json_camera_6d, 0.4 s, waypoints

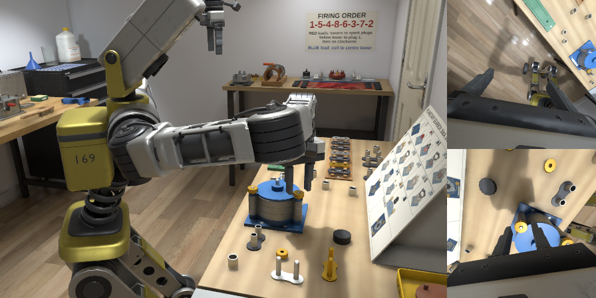R 188 96 970, 3 93 36, -95 14 -29, 40. L -29 -337 1307, 3 94 35, 24 33 -91, 110. Base. Camera 1366, -3 -94 -35
{"right": {"position": [0.188, 0.096, 0.970], "rotation": [0.318, 0.327, -0.890, -0.948, 0.142, -0.286], "gripper": 0.040}, "left": {"position": [-0.029, -0.337, 1.307], "rotation": [0.971, -0.109, 0.212, 0.237, 0.330, -0.914], "gripper": 0.110}, "base": [0.000, 0.000, 0.000]}

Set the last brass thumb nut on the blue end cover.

{"right": {"position": [0.180, 0.084, 0.949], "rotation": [0.729, 0.219, -0.648, -0.684, 0.273, -0.677], "gripper": 0.040}, "left": {"position": [-0.029, -0.337, 1.307], "rotation": [0.971, -0.109, 0.212, 0.237, 0.331, -0.914], "gripper": 0.110}, "base": [0.000, 0.000, 0.000]}
